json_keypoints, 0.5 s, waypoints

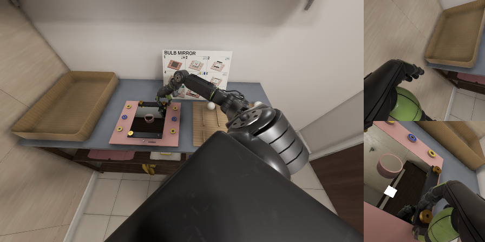R 533 -343 46, 0 1 -100, 77 63 1, 34, tips 16 23 124, 24 71 125, 7 75 126, -10 40 66, -22 39 59. L 441 274 450, 0 0 -100, -100 0 0, 96, tips 15 12 123, 21 -106 124, 4 -106 125, -13 -107 122, -28 -104 102. Base. Head -44 55. Camera 74 -49 618, 41 -40 -82, -69 -72 0
{"right": {"points": [532.9, -343.9, 165.5, 512.5, -360.2, 45.3, 554.5, -325.9, 45.8], "thumb": [15.7, 23.4, 124.4], "index": [24.0, 70.6, 125.4], "middle": [6.8, 74.6, 125.8], "ring": [-9.7, 40.1, 65.6], "little": [-21.6, 38.9, 59.2]}, "left": {"points": [440.8, 274.0, 570.5, 382.6, 273.7, 450.6, 498.6, 273.8, 450.4], "thumb": [15.1, 12.0, 123.1], "index": [21.1, -105.7, 124.2], "middle": [4.0, -106.2, 125.3], "ring": [-12.5, -106.9, 121.5], "little": [-28.1, -104.4, 102.2]}, "base": [0.0, 0.0, 0.000], "head": [-0.768, 0.961]}

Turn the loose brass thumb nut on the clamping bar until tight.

{"right": {"points": [565.0, -343.7, 163.7, 544.9, -359.4, 43.6, 585.4, -326.5, 43.9], "thumb": [15.0, 23.2, 124.4], "index": [23.6, 70.6, 125.1], "middle": [5.9, 70.4, 124.8], "ring": [-9.7, 40.1, 65.9], "little": [-21.3, 39.3, 59.5]}, "left": {"points": [442.4, 272.6, 570.0, 384.2, 272.4, 450.2, 500.2, 272.5, 449.9]}, "base": [0.1, 0.1, 0.000], "head": [-0.765, 0.961]}
